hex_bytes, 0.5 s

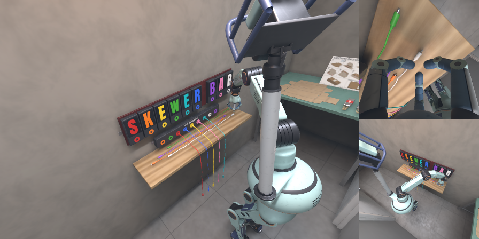R 394 807 1259, 0 100 0, 71 0 -71, 22, tips 0 -19 132, 17 10 132, -17 10 132. Base. Camera 1661, -6 56 83, 99 10 0

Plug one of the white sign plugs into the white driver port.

7F37FC88B7F67F4867D83800800800800800800800800800800800800
